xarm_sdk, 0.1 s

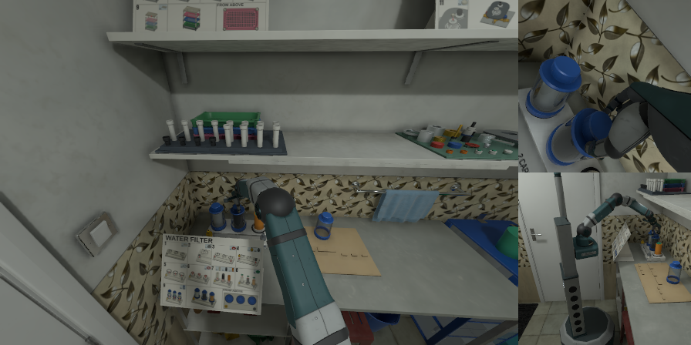R 769 69 196, 0 0 -100, 100 8 0, 34, tips 15 13 124, 15 80 125, 7 44 73. Base. Camera 27 149 847, 83 -23 -50, -27 -96 0
arm.set_servo_cartesian([769.4, 69.1, 196.2, 180.0, 0.0, 94.3])
arm.set_gripper_position(305)
arm.move_thumb(14.7, 12.5, 124.3)
arm.move_index(14.8, 80.3, 125.2)
arm.move_middle(6.6, 43.6, 73.2)
base.move(0.0, 0.0, 0.0)

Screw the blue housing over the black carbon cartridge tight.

arm.set_servo_cartesian([768.4, 68.8, 196.1, 180.0, 2.7, 98.3])
arm.set_gripper_position(309)
arm.move_thumb(14.1, 12.2, 124.3)
arm.move_index(14.8, 80.6, 125.2)
arm.move_middle(6.6, 43.6, 73.8)
base.move(-0.1, 0.0, 0.0)
